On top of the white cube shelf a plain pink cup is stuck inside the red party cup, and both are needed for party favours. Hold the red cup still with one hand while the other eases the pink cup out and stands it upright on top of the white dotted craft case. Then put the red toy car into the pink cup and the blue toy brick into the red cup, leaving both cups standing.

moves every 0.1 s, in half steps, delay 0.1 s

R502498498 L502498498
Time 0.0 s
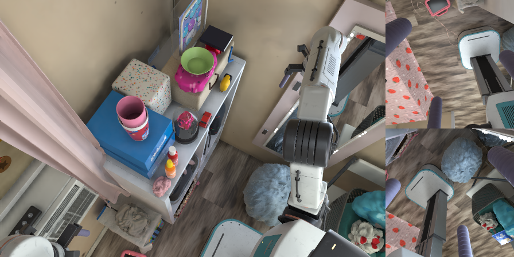C567 R612733397500600500548500588116e576652307 L430703245500600500548500588116e494662173

R502492498 L502492498
R502478498e498484500 L502480498e496484504
R502464498e498466502 L502464496e496466502
R502456496e498458502 L502454496e496458504
R502458496e496460502 L504456496e496460504
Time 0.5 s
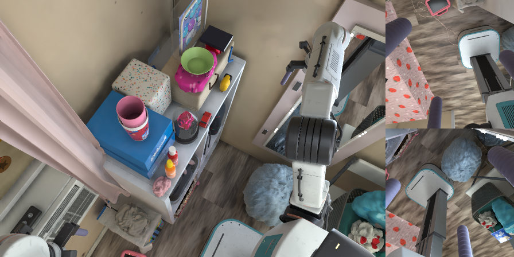C567 R612728397500600500548500588116e576648307 L430698245500600500548500588116e495658174

R502466498e496466502 L502468498e496466502
R502482498e496482504 L500484498e496482502
hold
hold
hold
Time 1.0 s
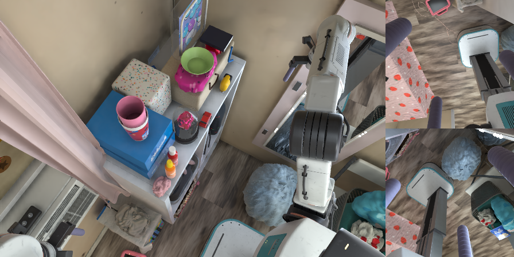C567 R612722397500600500548500588116e576641307 L430692245500600500548500588116e494651173

hold
R457480480496506508500e479504487 L519508545522502495500
R412464465493512516500e466506470 L531518594543504490500
R394456460491514519500e478502461 L530522606549506489500
R392454460491514521500e496494460 L530522606549506489500
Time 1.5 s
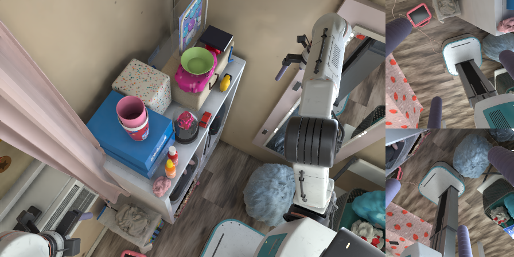C567 R600718392492600497553507585116e572642304 L435695259505598520549480585116e492653171

R398452460491514521500e506490460 L536516610552506491500
R404450461489512521500e510492463 L540512610554504491500
R404448463489512519500 L540510610554504491500
R402448463489512519500 L536510610554504491500
R398446464489512519500 L534512610554504491500
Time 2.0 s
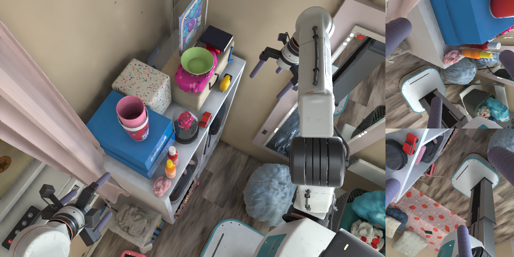C567 R572704382475596490561523576116e572640292 L444699289515577561549440563116e483662165

R400446464489512519500e515492479 L532512606556504491500
R404446465489512519500e513494483 L532508600556504491500
R410448465489510517500e515494489 L529506591554502493500e449576513
R416452469489510517500e514496493 L524504579550502493500e455572519
R422454470489510515500e510496497 L522504567546500493500e457576522
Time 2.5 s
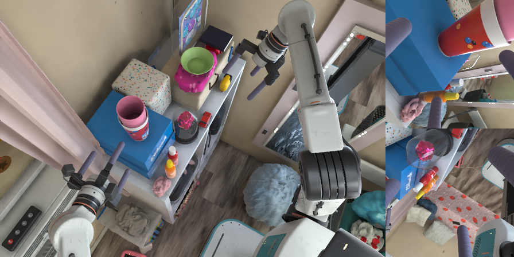C567 R545691373460590485564539566116e577638285 L452703317522539590545415526116e471678166

R422456470489508515500e510496499 L519504557540500494500e457584522
R414452469487510517500e508498500 L512504541532500496500
R404450465485512519500e504498502 L507502526522500497500
R400450462485510519500e500500502
R400450462485510519500e494502504 L504496500504500500500
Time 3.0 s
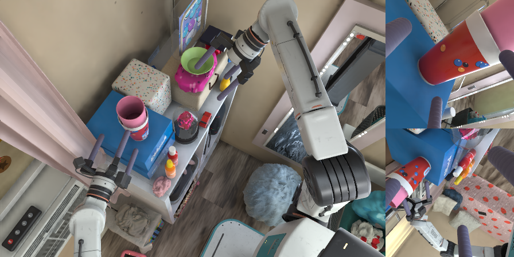C567 R520678365446582479563556554116e579637283 L455704330524512596542409501116e462696172

R400452462483512521500e490504505 L504496498
R398458462481512521500e486504505
R396468462479512521500e480506505
R394476462477512523500e482506505
R398490464475512523500
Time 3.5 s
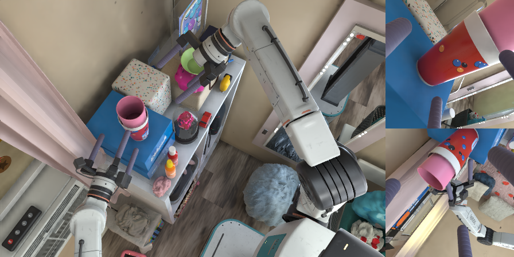C567 R491668354431566472557574536116e577638283 L455704329524511597542409500116e461698172

R412498467477512521500
R439504475483508517500
R463504484489506513500
R486502493
hold
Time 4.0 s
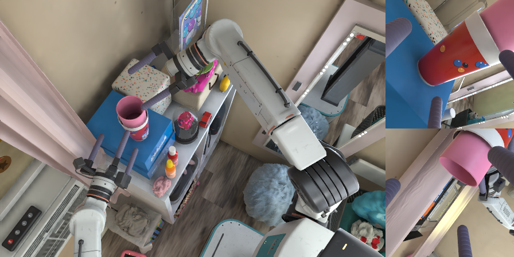C567 R472668348420551469547586518116e574639282 L454704329524511597542409500116e461698172

hold
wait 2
R504498500 L504498500
R506496500
L506496498
hold
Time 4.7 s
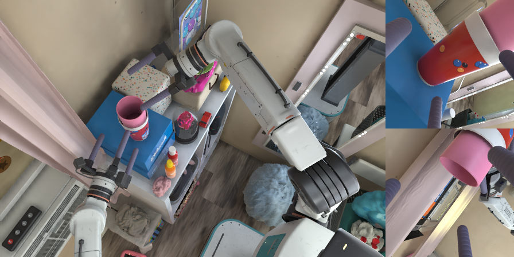C567 R473668348419550469547586518116e574639282 L455704329524511597542409500116e461698172

hold
R487510487 L513500519
R473522476e473512487 L522502539
R463526476 L523504549
R461526480e478508503 L517504549
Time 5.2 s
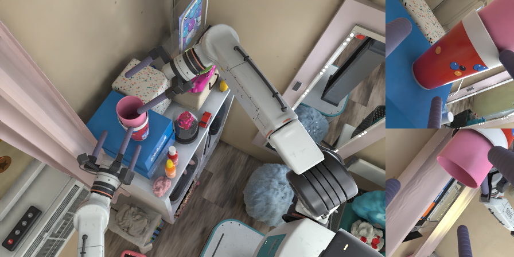C567 R470670345419550469547586518116e572640280 L457704334524511597542409500116e461697175

R465522484e489504511 L515502545
R475516487 L514502537
R479512489 L514500529
R479512487e489504513 L511500525
R483510489e497500516 L507500520
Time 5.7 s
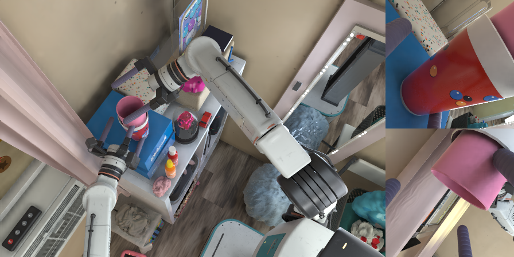C567 R460676341419550469547586518116e568642280 L461705345524511596542409500116e461698186

R490506495e497500514 L505500514
L504498508
hold
hold
R502498496500500500460 L504498496500500500480
